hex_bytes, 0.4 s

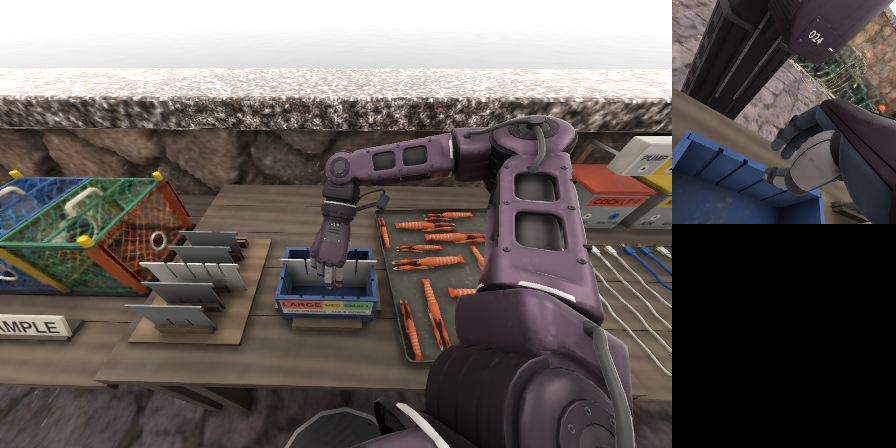R 1 380 245, -2 99 -11, -24 -12 -96, 16, tips 13 24 105, 20 54 105, 5 53 105, -8 33 55, -18 33 50. Base. Head -31 44. Camera 529, 0 69 72, 100 0 0

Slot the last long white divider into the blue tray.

8038077FE800800800CC38008008008008008008008008008008008008008008007ABCD3566800800
